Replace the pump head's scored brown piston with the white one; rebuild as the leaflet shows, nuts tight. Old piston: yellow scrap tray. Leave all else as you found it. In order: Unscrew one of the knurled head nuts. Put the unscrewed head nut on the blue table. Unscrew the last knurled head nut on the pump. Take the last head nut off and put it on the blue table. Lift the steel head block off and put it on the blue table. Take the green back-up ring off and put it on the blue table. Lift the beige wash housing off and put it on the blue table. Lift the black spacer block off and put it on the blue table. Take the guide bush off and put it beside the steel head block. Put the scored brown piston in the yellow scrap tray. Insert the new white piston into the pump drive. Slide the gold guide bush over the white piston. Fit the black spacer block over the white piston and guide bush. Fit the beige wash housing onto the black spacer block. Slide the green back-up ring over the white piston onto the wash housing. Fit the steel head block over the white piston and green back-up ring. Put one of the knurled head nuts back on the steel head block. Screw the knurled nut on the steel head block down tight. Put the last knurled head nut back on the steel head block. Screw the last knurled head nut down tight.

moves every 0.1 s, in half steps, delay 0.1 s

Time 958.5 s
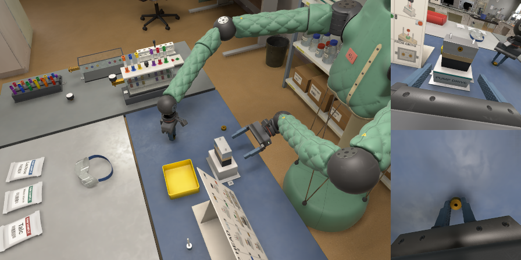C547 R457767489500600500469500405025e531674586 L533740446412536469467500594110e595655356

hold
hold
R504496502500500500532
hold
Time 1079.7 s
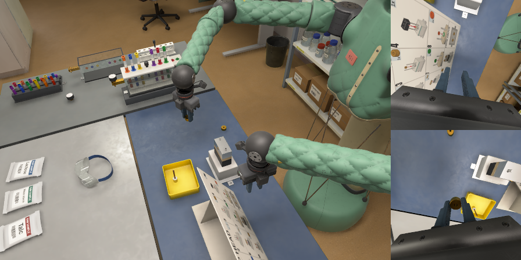C547 R483714466499600500573500432025e530651585 L538712378500600500594500533028e651628324

R592496421500476498500e493502432
R588498425500478500500e493510432
R588498423498478500500e494510428
R588500425498476500500e496508426
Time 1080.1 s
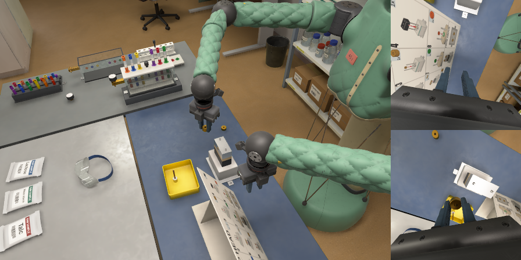C547 R504714447500600500585500447025e529649571 L538712378500600500594500533028e650627324

R583512431500478500500e498512428
R571520438500480500500
R549532460500484498500
R527536480498488498500
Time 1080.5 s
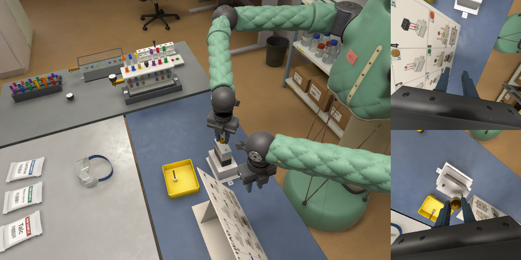C547 R518719434500600501592500460025e529652560 L538712378500600500594500533028e650628324

R508524497498494500500
hold
hold
hold
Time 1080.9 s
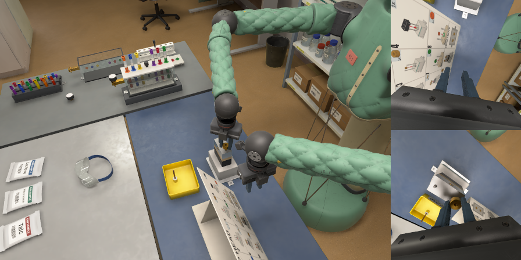C547 R519723433500600500593500462025e529654560 L538712379500600500594500533028e650628324

R502504500
R502512500
R502516500
R500514502500506500500
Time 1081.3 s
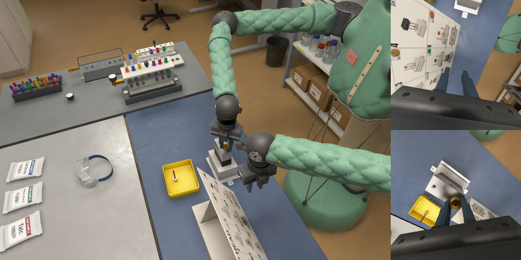C547 R519724433500600500593500462025e529655559 L538712378500600500594500533028e650628324

R502508502500544500500e501508484
R502502502500586500500e501502484
R502500502500608500500
R502500502500610500500e499508488
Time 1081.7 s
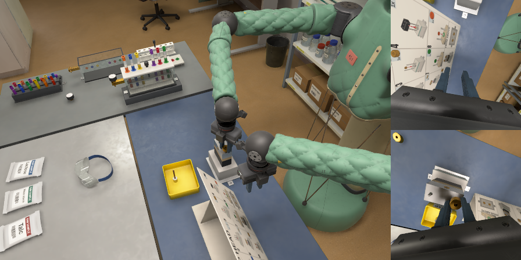C547 R519726433500600500571500429025e529655559 L538712379500600500594500533028e650628324

R502500504500612500500 Le482502505
R502500504500616500500e501502486
R502500502500614500500
R504500502500614500500
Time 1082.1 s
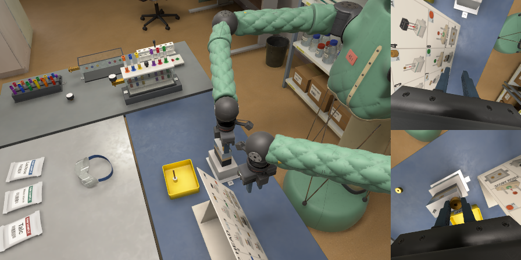C547 R519726433500600500500500400025e529654559 L538712378500600500594500533028e650628324

R504500502500614500500e499504488
R504500502500612500500 Le480500506
R504500502500614500500e501500486
R504500502500614500500
